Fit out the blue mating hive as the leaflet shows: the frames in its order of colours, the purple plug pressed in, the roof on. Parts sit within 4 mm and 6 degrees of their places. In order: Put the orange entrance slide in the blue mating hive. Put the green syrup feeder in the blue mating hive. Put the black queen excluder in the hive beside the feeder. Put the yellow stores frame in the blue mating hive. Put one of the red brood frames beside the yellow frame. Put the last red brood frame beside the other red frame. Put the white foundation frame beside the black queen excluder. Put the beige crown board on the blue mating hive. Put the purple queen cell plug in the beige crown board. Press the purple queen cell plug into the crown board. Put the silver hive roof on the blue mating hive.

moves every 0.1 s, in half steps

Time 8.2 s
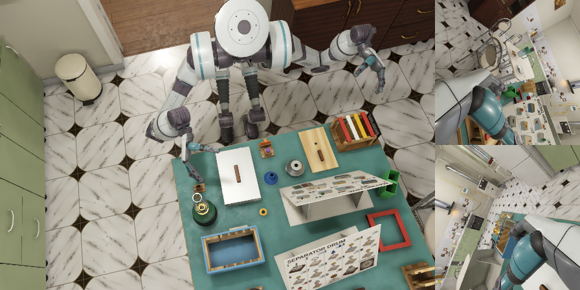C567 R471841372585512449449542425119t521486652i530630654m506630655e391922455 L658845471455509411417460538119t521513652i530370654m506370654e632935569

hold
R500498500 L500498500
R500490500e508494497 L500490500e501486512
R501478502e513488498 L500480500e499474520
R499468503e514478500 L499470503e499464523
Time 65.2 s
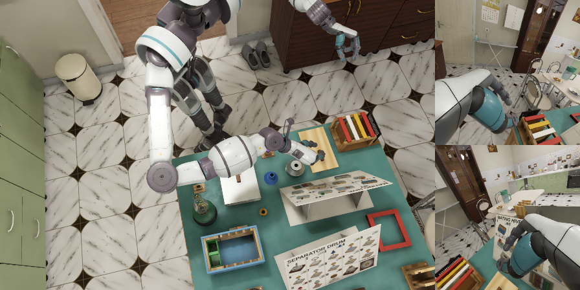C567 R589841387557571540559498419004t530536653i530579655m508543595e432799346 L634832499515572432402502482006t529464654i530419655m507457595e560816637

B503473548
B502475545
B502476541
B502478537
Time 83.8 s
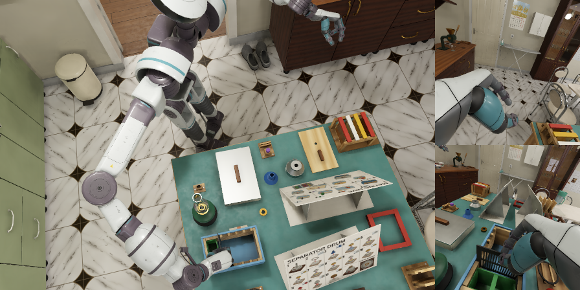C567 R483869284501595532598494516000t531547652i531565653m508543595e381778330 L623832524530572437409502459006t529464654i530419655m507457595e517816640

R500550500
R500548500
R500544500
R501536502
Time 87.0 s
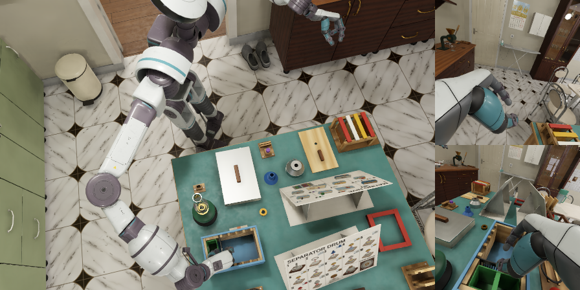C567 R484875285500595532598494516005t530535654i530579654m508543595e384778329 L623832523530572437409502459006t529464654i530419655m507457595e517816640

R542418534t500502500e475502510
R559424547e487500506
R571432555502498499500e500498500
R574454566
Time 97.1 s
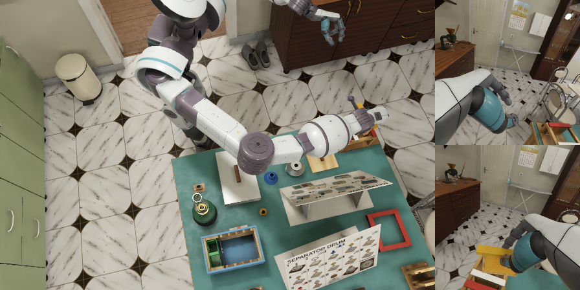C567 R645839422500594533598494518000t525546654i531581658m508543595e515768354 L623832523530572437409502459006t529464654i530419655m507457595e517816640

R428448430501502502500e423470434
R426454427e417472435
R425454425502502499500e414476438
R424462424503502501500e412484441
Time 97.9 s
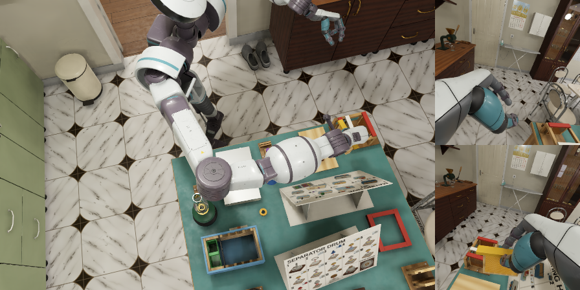C567 R617823394502594534599493514000t525546654i531581658m508543595e479762330 L623832523530572437409502459006t529464654i530419655m507457595e517816640

R422474420500502500500e405498463
R422476420500502500500e404502466
R420480421501502502500e405508470
R419484420501502502500e405514475
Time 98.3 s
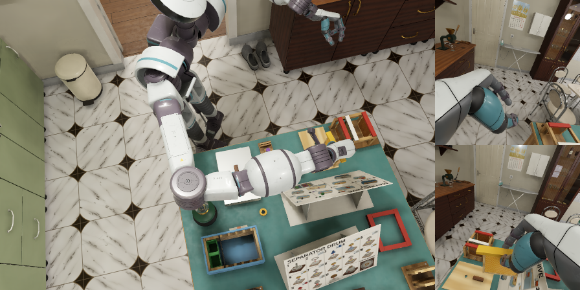C567 R598818377503594534599492512000t525546654i531581658m508543595e460762323 L623832524530572437409502459006t529464654i530419655m507457595e517816640

R421480419502504499500e403512479
R421486419e407514484
R419494420501502502500e409518487
R422488420500502500500
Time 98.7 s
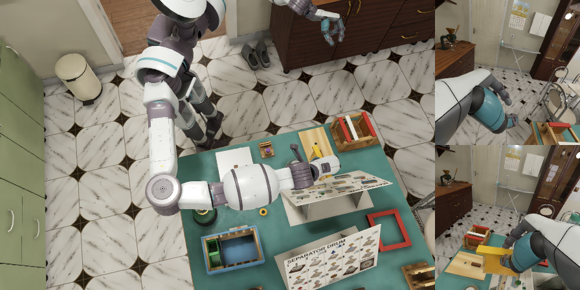C567 R584816362505594535599492509000t525546654i531581658m508543595e440765320 L623832524530572437409502459006t529464654i530419655m507457595e517816640

R421492419
R421498419501502502500
R421496419501502502500
R421502419500504500500
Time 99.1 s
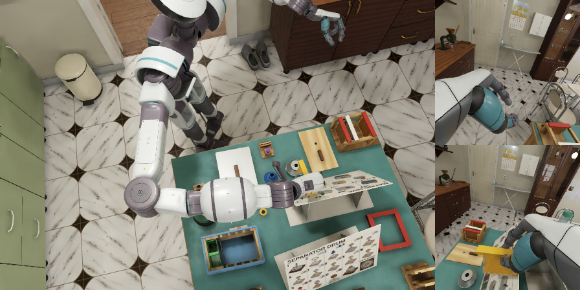C567 R566815344506593535599491507000t525546654i531581658m508543595e422770320 L623832524530572437409502459006t529464654i530419655m507457595e517816640

R422504420
R420510421500502500500
R422512420500502500500
R422518420501504502500
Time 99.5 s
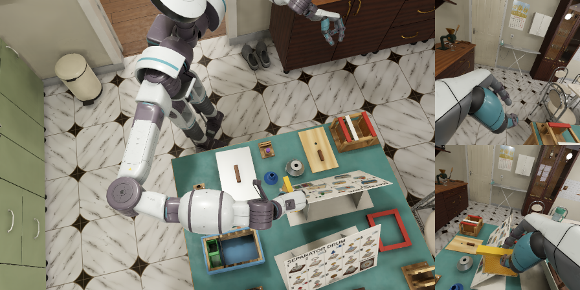C567 R552816330507593535599490505000t525546654i531581658m508543595e407773322 L623832524530572437409502459006t529464654i530419655m507457595e517816640

R422522420503504501500
R423528422
R424534424500502500500
R427542429500504500500
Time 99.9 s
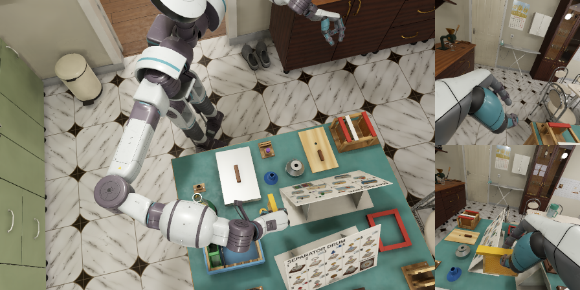C567 R536821314508593536599490503000t525546654i531581658m508543595e395776325 L623832523530572437409502459006t529464654i530419655m507457595e517816640

R430550429e459516514 Le502500499
R435560433500504500500
R441570438
R448584448500504500500
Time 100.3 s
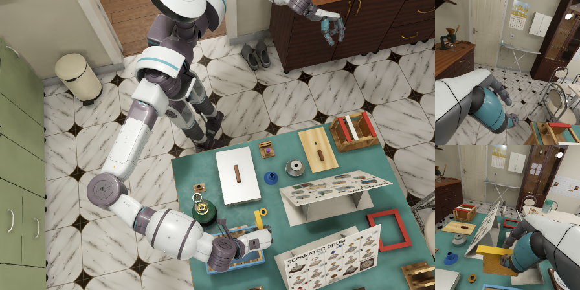C567 R520834299510593536599490500000t525546654i531581658m508543595e388779327 L623832524530572437409502459006t529464654i530419655m507457595e517816640

R460586459
R471582471
R482568481500502500500
R488552489
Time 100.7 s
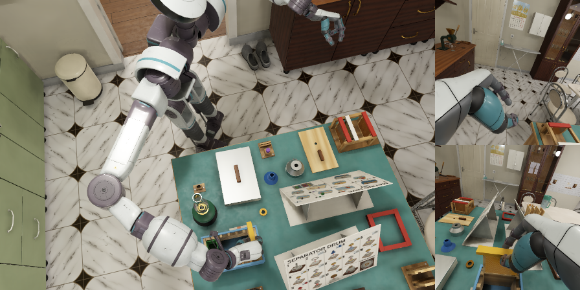C567 R514850292510593536599489499000t525546654i531581658m508543595e388779327 L623832523530572437409502459006t529464654i530419655m507457595e517816640

R493534493
R495516496497502499500
R499504498
hold
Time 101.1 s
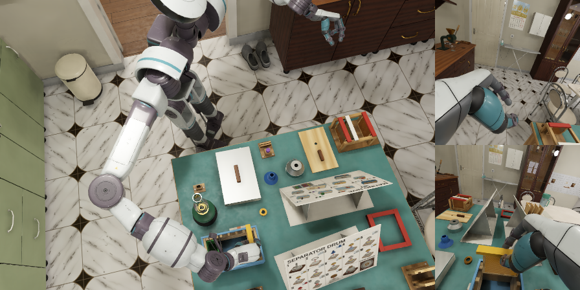C567 R513855291511593535599489498000t525546654i531581658m508543595e388779327 L623832523530572437409502459006t529464654i530419655m507457595e517816640

hold
hold
R500510500
R500524500
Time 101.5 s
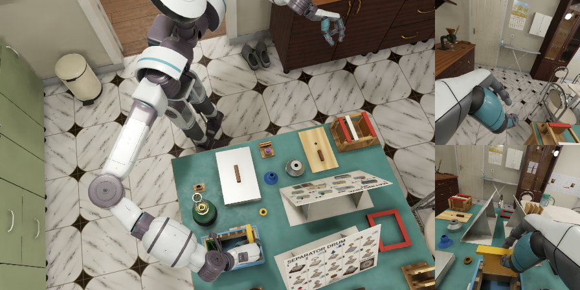C567 R513855291511593535599489498000t525546654i531581658m508543595e388779327 L623832523530572437409502459006t529464654i530419655m507457595e517816640

R500536500
R502542499499498498500
R502546499
R500546500497498499500
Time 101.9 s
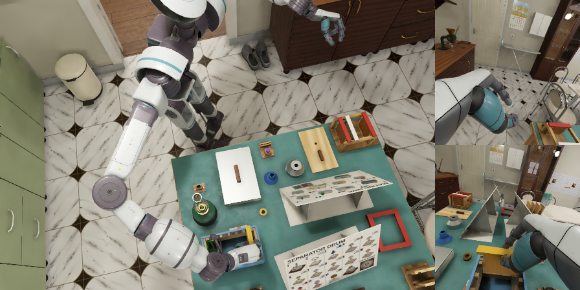C567 R513864291511593535599488499000t525546654i531581658m508543595e391779326 L623832523530572437409502459006t529464654i530419655m507457595e517816640

R500546500
R502546499497500499500
R502546499
R502544499497500499500
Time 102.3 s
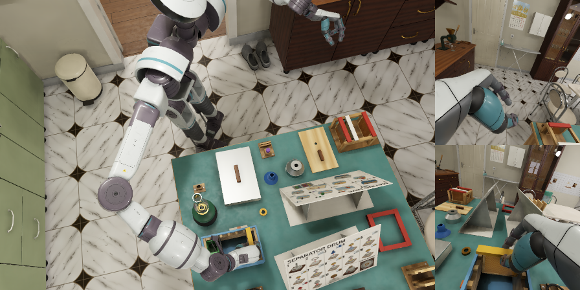C567 R513874291511593534599488499000t525546654i531581658m508543595e395780325 L623832524530572437409502459006t529464654i530419655m507457595e517816640

R500538500
R498530501
R498520501
R500514500
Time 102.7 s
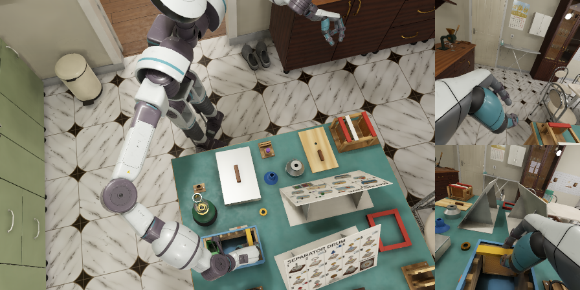C567 R513881291511594533599488500000t525546654i531581658m508543595e398780324 L623832523530572437409502459006t529464654i530419655m507457595e517816640

R501508502
R499506503
R499504503
R498502504
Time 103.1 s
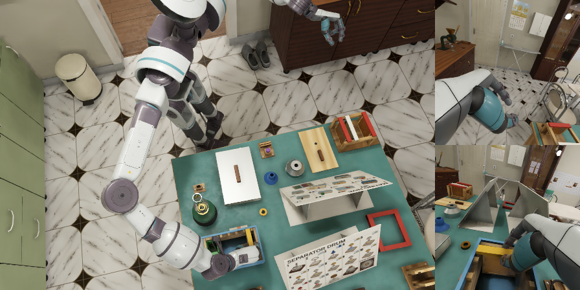C567 R513882291511594533599488500000t525546654i531581658m508543595e398780324 L623832523530572437409502459006t529464654i530419655m507457595e517816640

R499502503502500499500
R500502500503500501500
R501502497506500501500
R501502497
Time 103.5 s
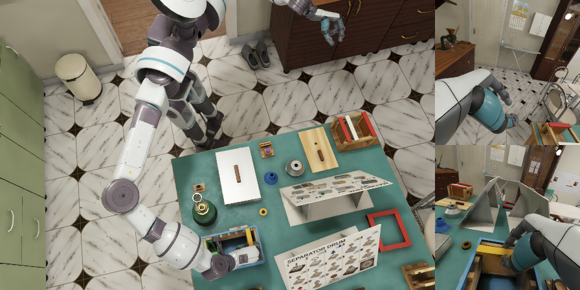C567 R513883292511593535599488500000t525546654i531581658m508543595e399780324 L623832524530572437409502459006t529464654i530419655m507457595e517816640

R499506498504500502500
R500508500504500502500
R501508497
R501508497503500501500
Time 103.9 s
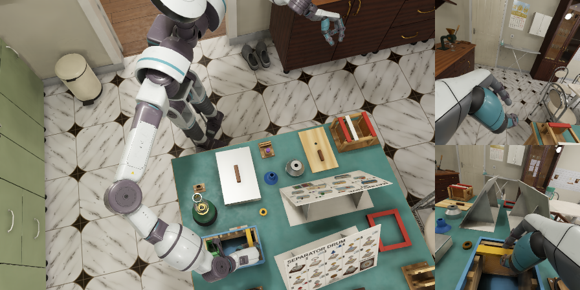C567 R513884292510592537599489499000t525546654i531581658m508543595e401781323 L623832524530572437409502459006t529464654i530419655m507457595e517816640

hold
R500502500
hold
hold
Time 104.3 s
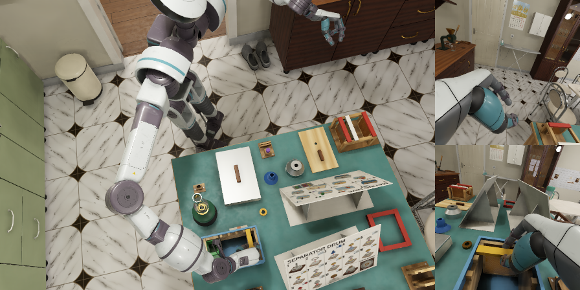C567 R513885291510592538599489499000t525546654i531581658m508543595e402781323 L623832523530572437409502459006t529464654i530419655m507457595e517816640

Rt511485500i498508500
Rt514487499
Rt514487498i498508500
Rt502494500i499507500
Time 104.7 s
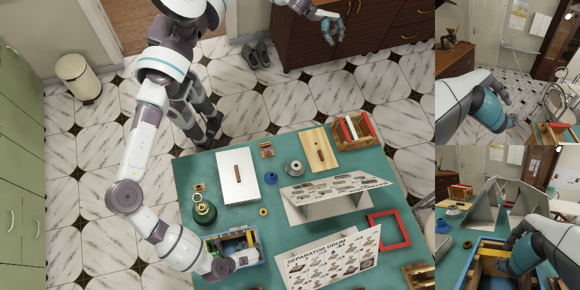C567 R513885291510592538599489499009t538534653i529584657m508543595e402781323 L623832524530572437409502459006t529464654i530419655m507457595e517816640

R503502501t494500501i499506500
Rt492503502i499506500
Ri499507500
Rt498503500i498507500
